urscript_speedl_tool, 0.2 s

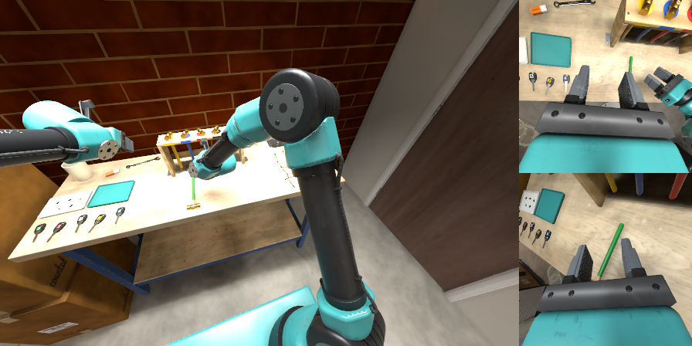R -267 504 547, -71 57 41, 64 27 72, 48. L -454 327 467, -12 75 65, 98 0 19, 48. Camera 626, 0 69 73, 100 0 0

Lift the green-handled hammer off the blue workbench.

speedl(in_tool([-0.143, -0.046, 0.011, 0.06, -0.70, 0.14]), a=5) # right
rq_move(126) # right
speedl(in_tool([0.000, 0.000, 0.000, 0.00, 0.00, 0.00]), a=5) # left
rq_move(124) # left
